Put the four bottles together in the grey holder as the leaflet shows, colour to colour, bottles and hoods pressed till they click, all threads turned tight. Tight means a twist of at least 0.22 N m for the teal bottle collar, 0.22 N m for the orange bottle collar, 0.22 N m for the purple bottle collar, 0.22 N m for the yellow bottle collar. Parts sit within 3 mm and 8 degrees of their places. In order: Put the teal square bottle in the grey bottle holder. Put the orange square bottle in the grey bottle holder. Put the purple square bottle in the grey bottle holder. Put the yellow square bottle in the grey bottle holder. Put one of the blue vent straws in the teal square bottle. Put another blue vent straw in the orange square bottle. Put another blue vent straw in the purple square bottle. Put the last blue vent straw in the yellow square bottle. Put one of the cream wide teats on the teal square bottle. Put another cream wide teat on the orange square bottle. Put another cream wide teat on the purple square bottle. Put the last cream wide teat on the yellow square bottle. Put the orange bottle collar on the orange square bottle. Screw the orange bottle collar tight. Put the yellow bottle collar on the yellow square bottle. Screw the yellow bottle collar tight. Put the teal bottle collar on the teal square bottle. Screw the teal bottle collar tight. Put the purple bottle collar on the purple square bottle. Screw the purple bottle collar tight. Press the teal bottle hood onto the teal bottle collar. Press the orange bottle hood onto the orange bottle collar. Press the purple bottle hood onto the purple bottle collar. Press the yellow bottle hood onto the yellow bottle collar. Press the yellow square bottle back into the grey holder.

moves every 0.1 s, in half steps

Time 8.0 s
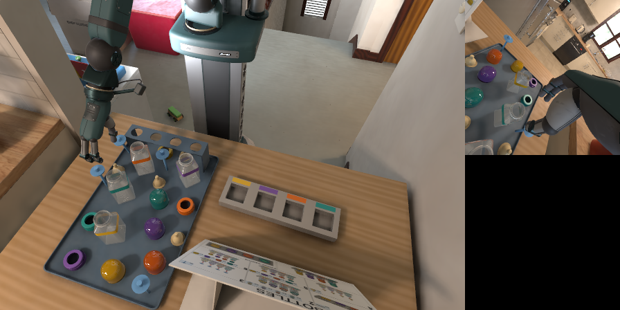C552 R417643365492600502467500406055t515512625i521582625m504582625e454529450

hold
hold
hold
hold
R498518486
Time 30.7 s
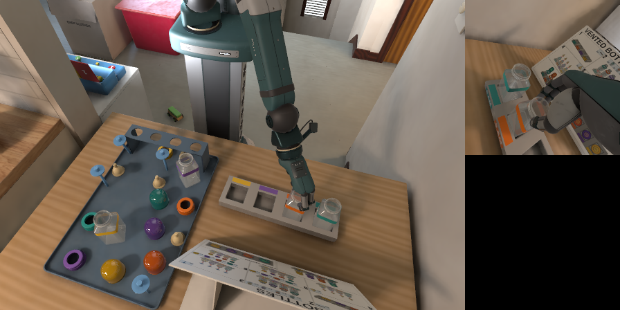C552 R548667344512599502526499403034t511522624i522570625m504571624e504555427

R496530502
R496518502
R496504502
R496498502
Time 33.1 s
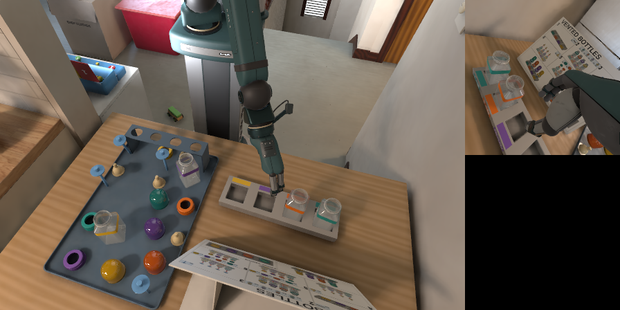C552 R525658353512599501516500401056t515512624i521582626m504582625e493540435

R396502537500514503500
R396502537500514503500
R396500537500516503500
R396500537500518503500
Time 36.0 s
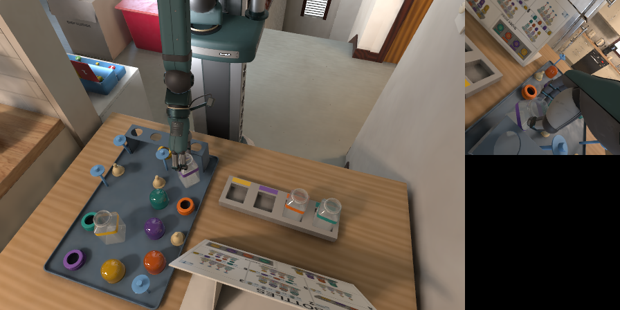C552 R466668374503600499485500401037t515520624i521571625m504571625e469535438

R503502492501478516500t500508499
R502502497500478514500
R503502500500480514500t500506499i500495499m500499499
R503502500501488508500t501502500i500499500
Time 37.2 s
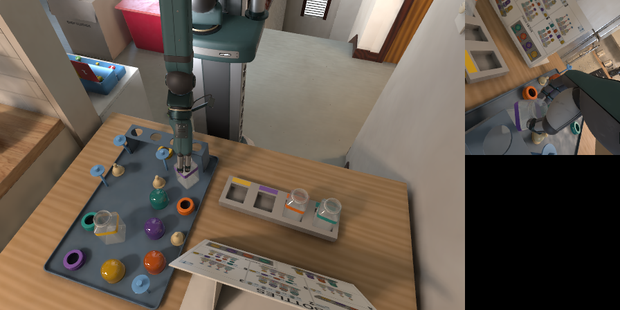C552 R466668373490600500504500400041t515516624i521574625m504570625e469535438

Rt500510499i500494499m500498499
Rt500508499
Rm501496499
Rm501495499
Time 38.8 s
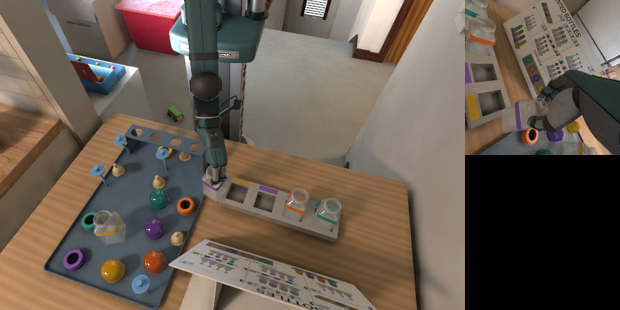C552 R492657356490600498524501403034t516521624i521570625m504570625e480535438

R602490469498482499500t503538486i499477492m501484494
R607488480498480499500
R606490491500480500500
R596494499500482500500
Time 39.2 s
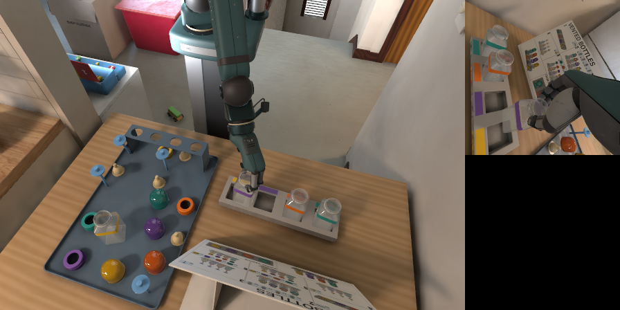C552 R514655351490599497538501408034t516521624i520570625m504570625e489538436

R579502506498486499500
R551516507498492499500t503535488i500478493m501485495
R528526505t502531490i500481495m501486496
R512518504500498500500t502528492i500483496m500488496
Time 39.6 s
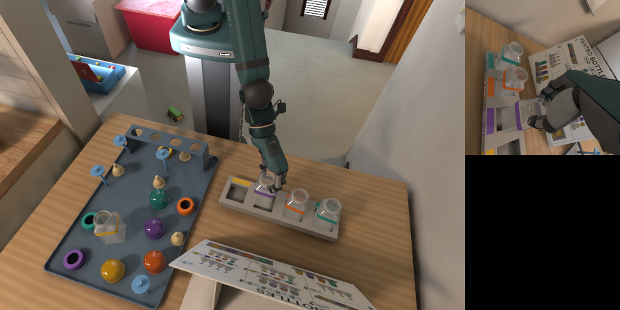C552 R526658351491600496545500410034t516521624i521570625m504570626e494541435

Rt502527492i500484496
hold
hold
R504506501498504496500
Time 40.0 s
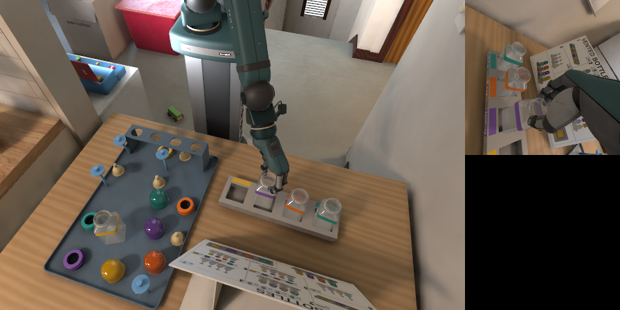C552 R526659352491600496545500411034t516521624i522570625m503570626e495541435

R508514503497506493500
R505522503
R500528503498500499500
R499530502
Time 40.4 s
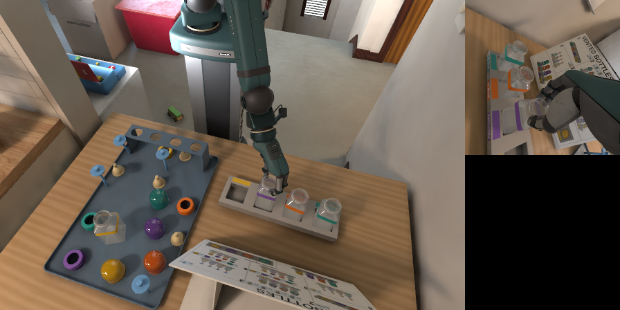C552 R528663352494600495543498410034t516521624i522570625m503570626e496543433

R500526500
R500516500
hold
Rt502529491i498482494m501487495
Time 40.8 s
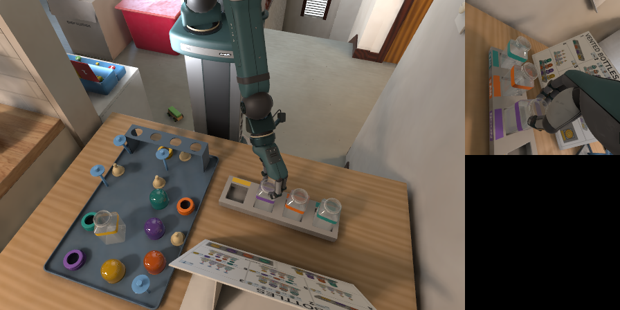C552 R527667352494600494543497410034t516521624i522570625m503570626e496546431

Rt501527492i498483495m501488496
R498500499501504498500
R497500498504518488500i500484495
R497500498508530479500
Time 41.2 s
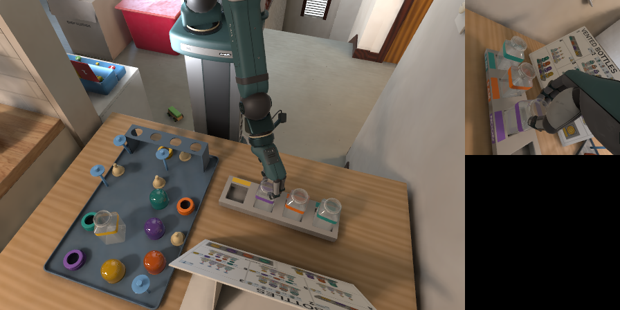C552 R527667352500600497535497406034t515520624i521569625m504570626e496546431

R496510499508526481500
R497522500504516488500
R499528502503510492500t505531491i499483495m501486496
R499532502503506495500t506535489i499480494
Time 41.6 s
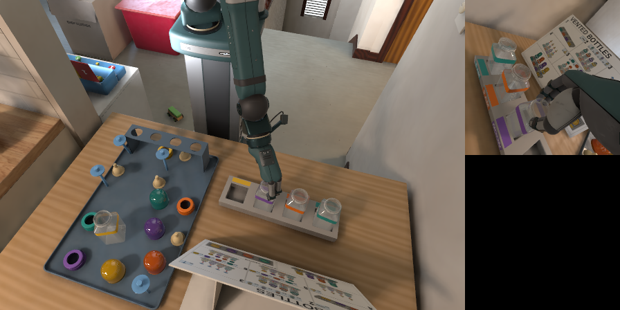C552 R527668352508600498523497403034t512520624i522568625m504570625e496547430

Rt507539486i498478492m500485495
R499524502503502500500
R500512503
R499500502
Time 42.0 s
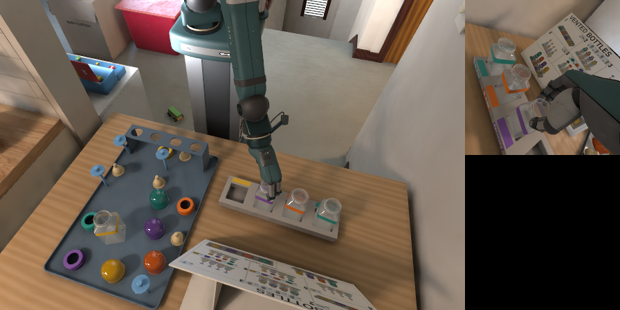C552 R528668352509600499522497402034t511520624i521567624m503570625e496547430

R498494503
R498492503500500500500
hold
R497492500
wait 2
Rt504520496i500489497m501492498
Rt500500499i500499500m500499500
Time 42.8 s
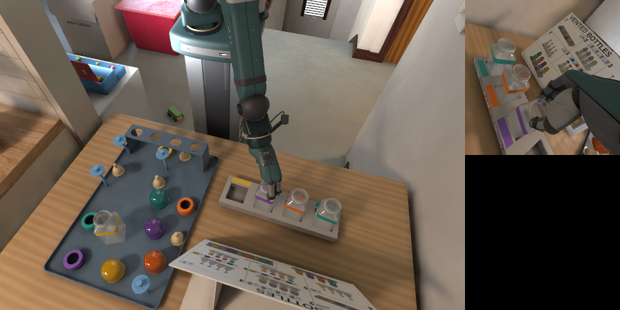C552 R528667352509600499522497402034t511520624i521568625m503570626e495546430

Rt500498500i500502500m500502500
Rt500496500i499504500m500504500
Rt501495500i499506500m500506499
R499500502t502498500i500507500
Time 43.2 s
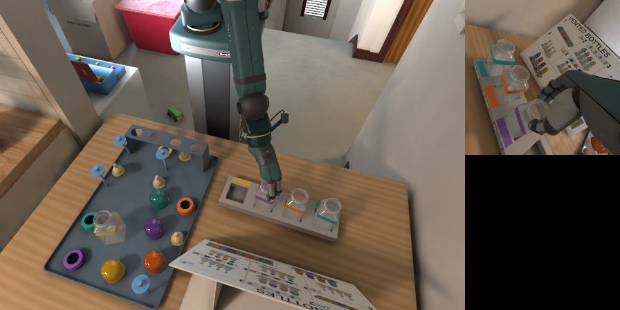C552 R527666352509600499522497402043t512516624i521573625m504575626e495545431

Rt503500500i500503500m500502499
Rt502502500m501500500
R493490500t502496500i500505500m501505500
R481474496500504500500i500506500
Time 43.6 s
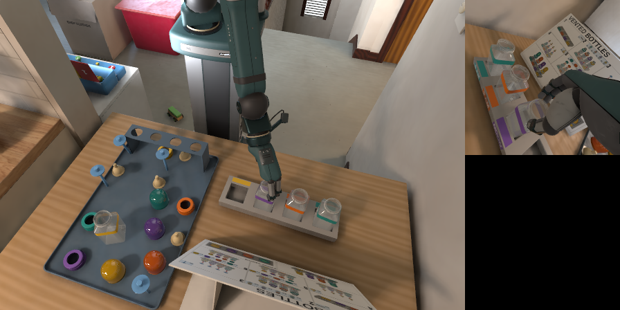C552 R527666352509600499522497402047t514515624i521577625m504578625e495545431

R460470491500508500500
R433480485501514498500
R412490480501520498500
R396496478501522498500
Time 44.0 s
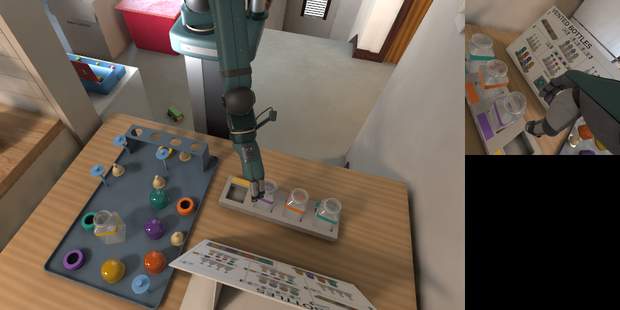C552 R514661349510600499511498401056t515511624i521582625m504582625e489542432

R391496478501524498500
R391496478501524498500
R390496477501524498500
R390498477501524498500
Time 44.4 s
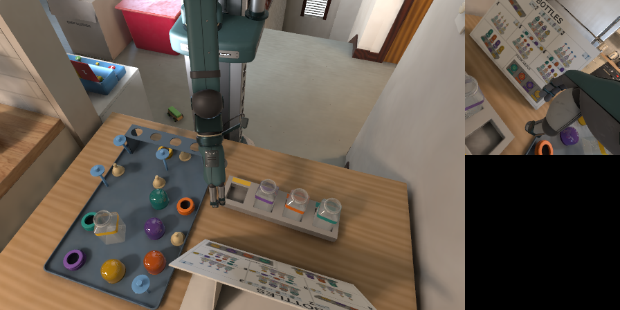C552 R490660344511599498493499400056t515511624i521582625m504582625e479542431

R390498477500524497500
R390496477498522499500
R388496478500522500500
R388496478501522498500
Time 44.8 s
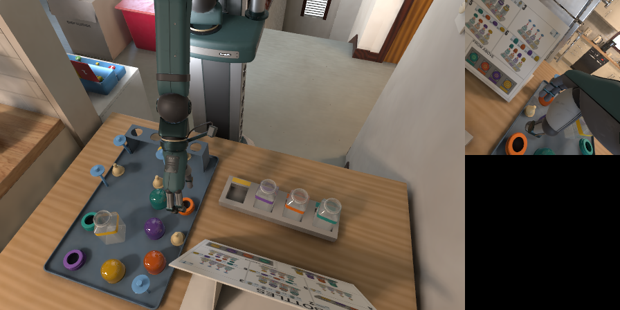C552 R467660339512599496475499403056t515511624i521582625m504582625e469543429

R388496478500522497500
R388496478500522497500
R391496478500520497500
R390498479498520499500
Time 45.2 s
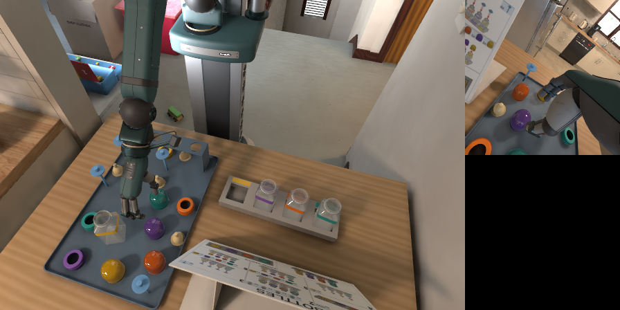C552 R444659333513599494459500409056t515511624i521582625m504582625e459547427

R392498480498520499500
R394496480500518500500
R408496482500514500500
R430498488500510500500
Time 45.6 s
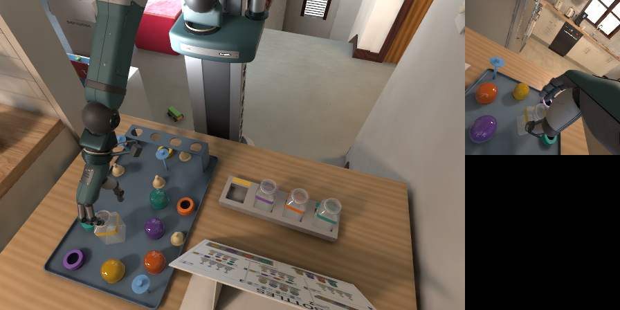C552 R422658328514599492448501415056t515511624i521582625m504582625e450553425

R457498495499506502500
R480498498
hold
hold
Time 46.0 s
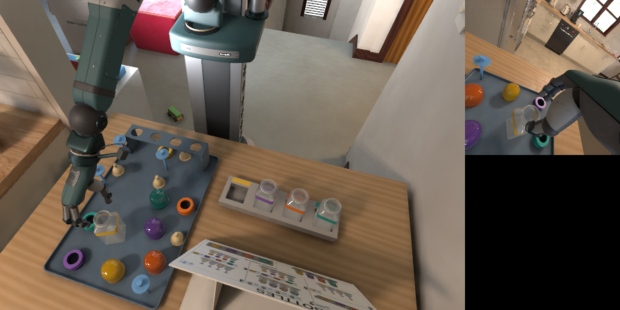C552 R416658328513599491445500416056t515511624i521582625m504582625e448555425

hold
R500522500
R500542500t500506500i500495500m500495500
R500546500
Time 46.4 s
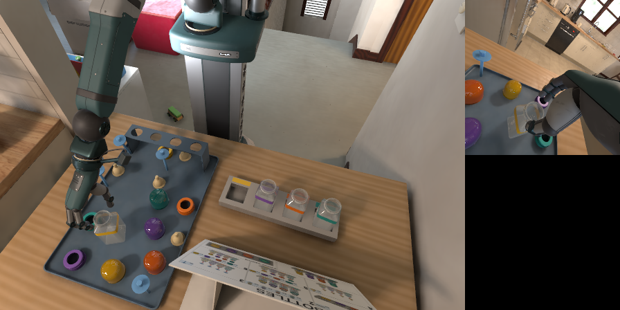C552 R416664328513599492445500416051t515514624i521580625m504580625e447558424

R500538500t500506500i500495500m500495500
R500522500t500504500i500495500m500495500
Rt500504500m500496500
Ri500496500m500496500
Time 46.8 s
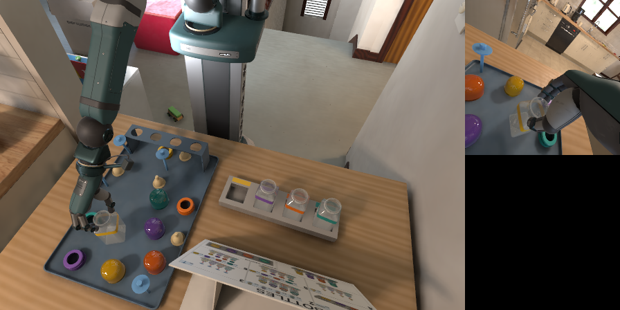C552 R416668328513599491445500416040t515519624i521574625m504574625e447561422

Rt500503500i500496500m500496500
Rt500499500i500501500m500496500
Rt500501500i501500500m499500500
Rt500506500i500497500
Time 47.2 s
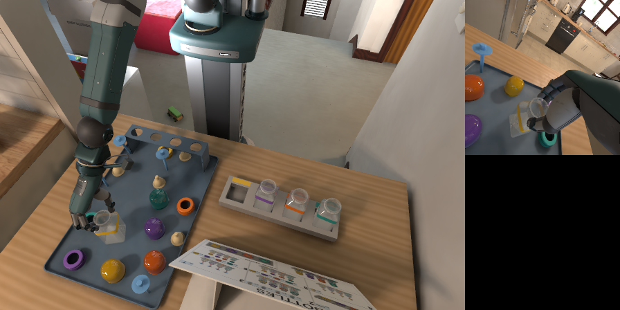C552 R416668328513599491445500416040t515518624i521574625m504572625e447561422

R502500501504490505500t500509499i500495499m500499499
R504502498508480513500t500506499i500497499
R505502496509476516500t500506499i500495499m501496499
R504500498509474516500
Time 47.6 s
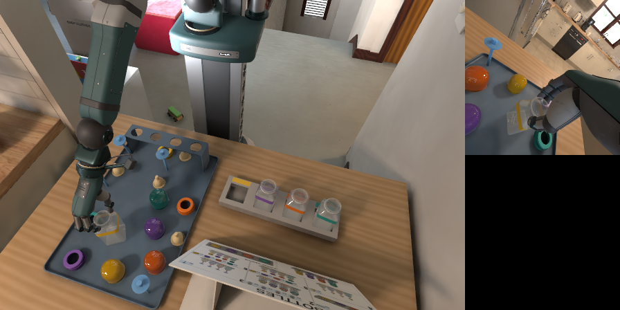C552 R416668327505600498458500409037t515520624i521573625m504572625e447561421

R506500499507474517500
R506502499506474516500
R506502499506476516500
R504502501505476518500
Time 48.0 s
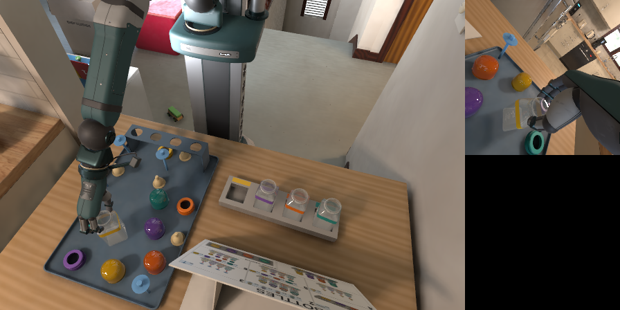C552 R417668327492600502477500403037t516520624i521572625m504572625e448562421

R504502501503474517500
R504502501503476517500t500505500i500497500m500498500
R503500500502486511500t500502500i500499500m500499500
R500498500t500499500i500501500m500501500
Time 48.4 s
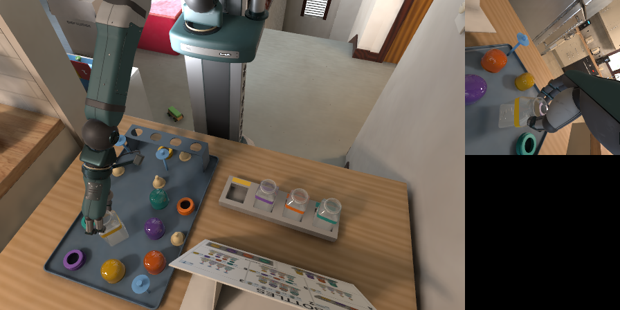C552 R417668327482598502490500400038t516520625i521573625m504572625e449561421

R497500500t500497500i500503500m500503500
R494500501t500503500i500499500m500499500
Rt500508499i499496499m500497499
Rt500510498i499494499m500496499
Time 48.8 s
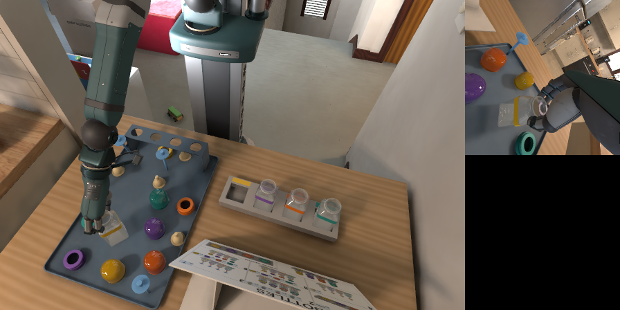C552 R417668328481598502490500400037t516521624i521573625m504572625e449561421

hold
Rt500507499
hold
hold
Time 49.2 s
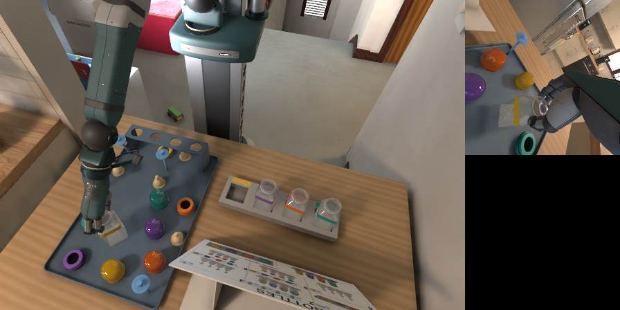C552 R417668328481598502490500400037t515521624i521573625m504572625e449561421

R504472501t501516497i500489498m500494499
R510446502500498500500t502528491i500481495m500490497
R525432510500496500500t503536487i499476493m500488496
R545434516500494500500i499476493
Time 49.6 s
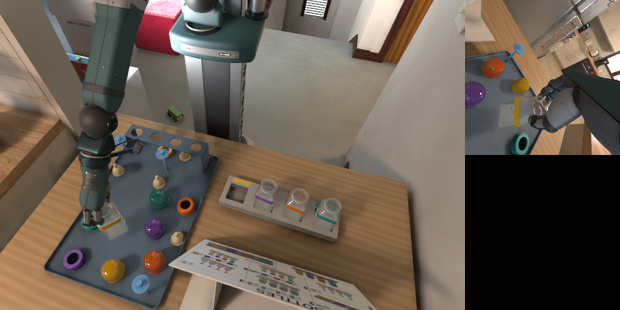C552 R421657329481598501492500400034t515523624i521573625m504571625e451554424

R567448523500490500500t504537486i499474492m501487496
R583466531500488500500
R594480534501486498500
R598492534503484500500
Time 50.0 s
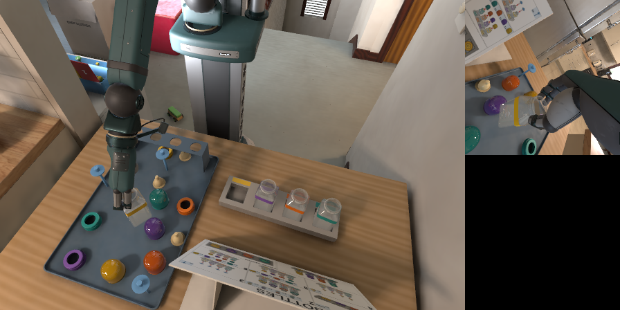C552 R439650336481598499502500400034t515523624i522572625m505571625e459543431

R600498535503484500500
R602498535500484500500
R601498534500484500500
R601498537501482498500
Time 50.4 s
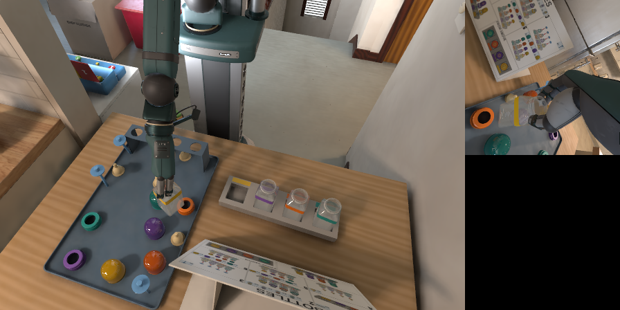C552 R461649344481598497515500401034t515523624i522572625m505571625e468537436

R602498535501482498500
R602498535501480498500
R601498534500480500500
R601498534501480498500
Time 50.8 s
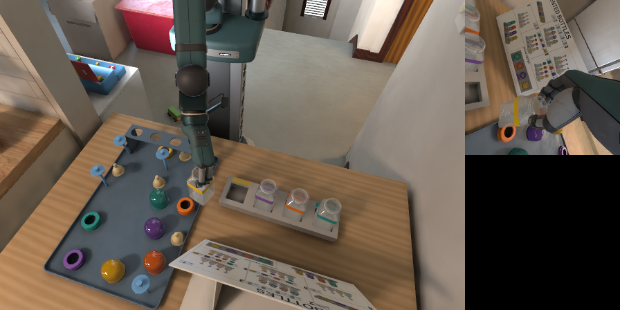C552 R482649351482598494529500404034t515523624i522572625m505571625e476533441

R601500537501480498500
R600504535501480498500
R586520531501482498500
R569534524500486500500
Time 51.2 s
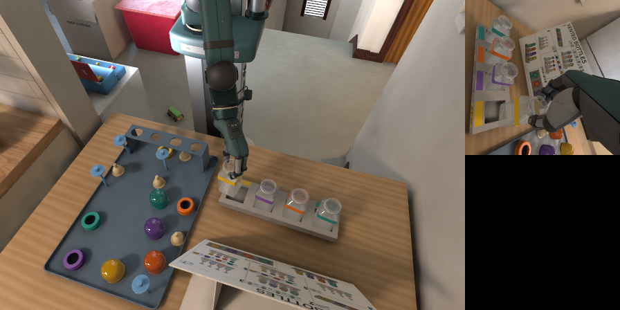C552 R501652358483598492543500409034t515523624i522572625m505571625e483532443

R543542515501492498500
R523538506501496498500
R510524502500498500500
hold
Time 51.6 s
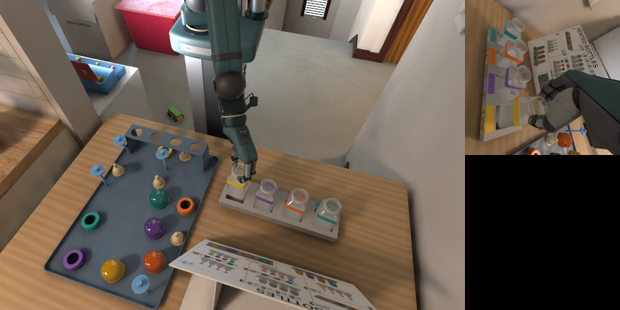C552 R506659359483598492545500411034t515523624i522572625m505571625e486535439

hold
hold
R504506501499492504500
R509514501499486509500
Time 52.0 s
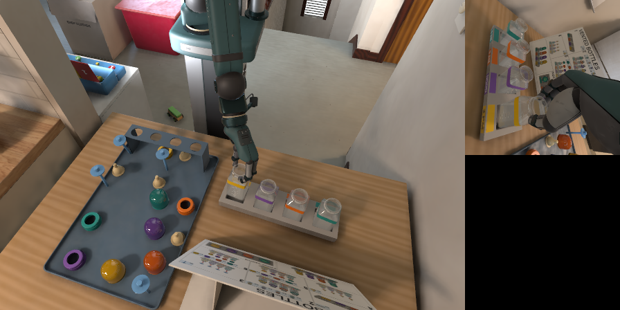C552 R506660360481598491549501413034t515523624i522572625m505571625e487535439

R506522502
R502526501
R497522500
R496514499
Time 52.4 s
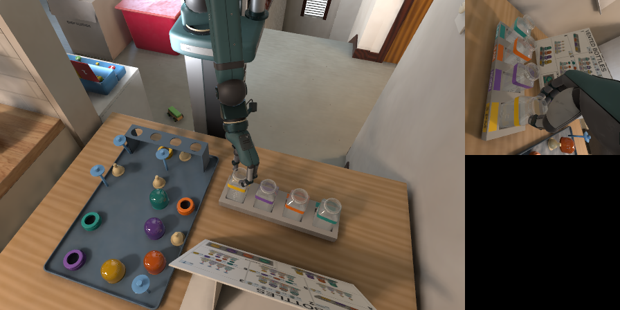C552 R506664360480597490551502414034t515523624i522572625m505571625e488538436

R493514500
R493516500500502500500
R496512499
hold
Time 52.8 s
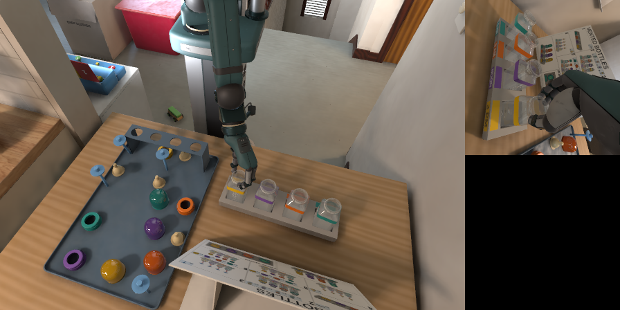C552 R506667359480597490550501413034t515523624i522572625m505570625e488540434

hold
R496500499505516489500
R494500498509530480500t505537485
R494512498509526484500
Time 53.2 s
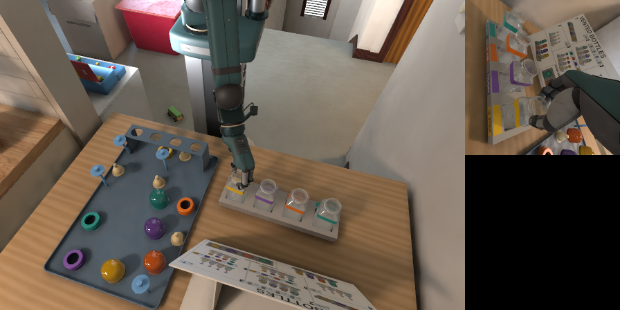C552 R505667359488599496538501407034t513523624i522572625m505571625e487540434

R496522499504514491500
R497528500505510493500t509538485
R496532502506510495500t507538486i498476493m500487496
hold
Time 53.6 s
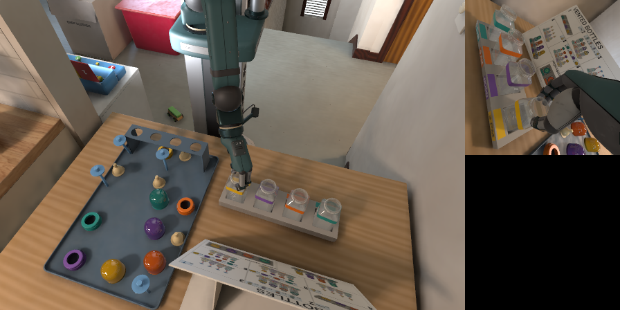C552 R505668359493600498531500405033t510522624i522570625m505570624e487541432

R498528503503502500500
R496514502
R496502502
R497496500
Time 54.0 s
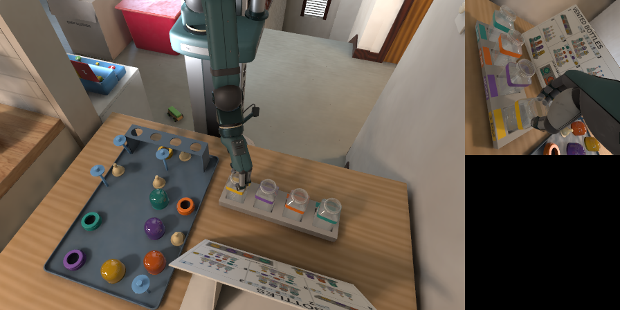C552 R505667359493600498531501405034t510522624i521571625m504571625e487540433

R497494500
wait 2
Rt504520495i499488497m500493498
Rt500501500i500500501m500499500
Rt500498500i500502500m500502500
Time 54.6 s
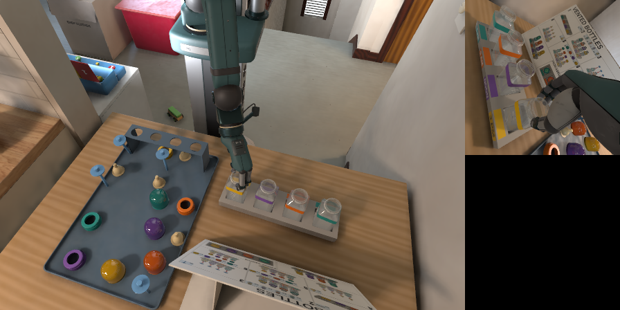C552 R505667359493600498531501405037t509521624i521572626m504572625e487540433

Rt500497500i500504500m500504500
Rt502494500i500506500m500506500
Rt504495500i500506500
Rt504498500i500501500m500501500
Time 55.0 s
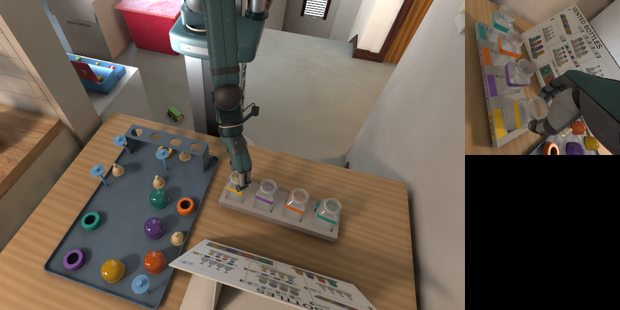C552 R505667359492600499530501405048t512515624i521579626m504578625e487540434

Rt503501500
R499492502t502496500i500504500m500505500
R500476500m500505500
R500464500i500504500
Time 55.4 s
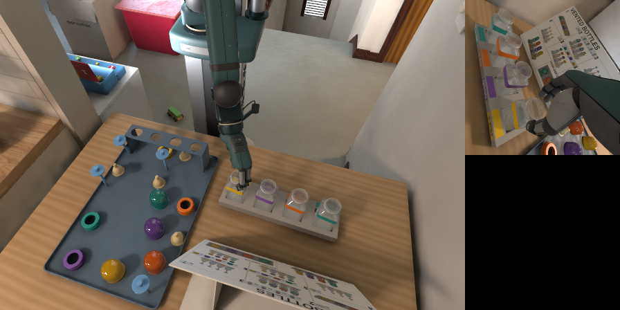C552 R505663359492600499530501405054t514513624i521582626m504582625e486539435

R500460500
R500468500
R500484500
hold
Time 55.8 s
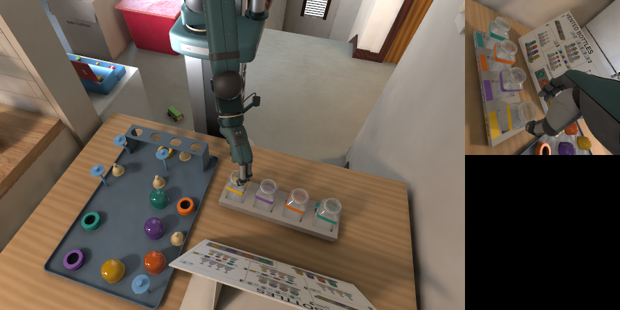C552 R505658359492600499530501405056t514512624i521582626m504582625e486535439

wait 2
Rt501497501i499504501m500496498
Rt500490501i497511501m500482489
Rt500483500i495518499m501468472
Rt500481498i495518497m502468461
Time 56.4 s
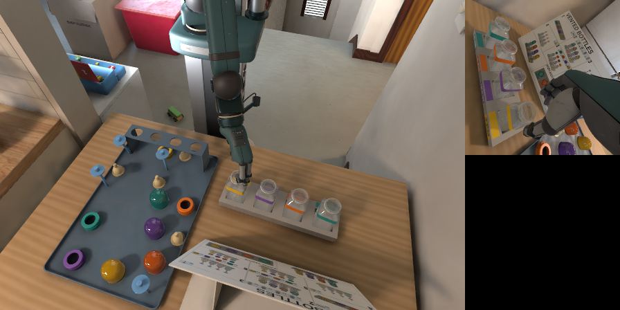C552 R505658359492600499530501405061t515502625i519594627m504562612e486535439

Rt501486498m502482463
hold
hold
Rt500499500m500500497
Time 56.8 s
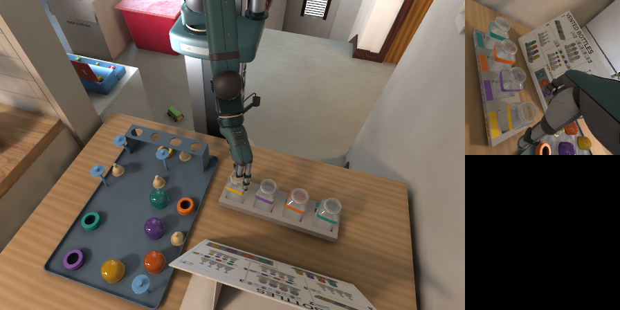C552 R505658359492600499530501405072t515488623i515605624m506544576e486535439

Rt500504501i500495501
R485500490501506498500t500516501i500489501
R463502472500512497500t500513501i500484501
R443502453499518494500t500511500i500486500
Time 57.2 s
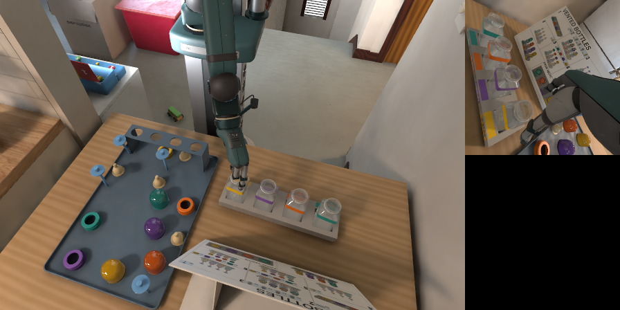C552 R502658357493600499526501403055t515499626i515594625m506544574e484536437

R428502440500526493500i500487500
R422504433499530492500t500504498i500487500
R421504428497530491500t500511499i500487500
R421502425495530489500t500513500i500488500
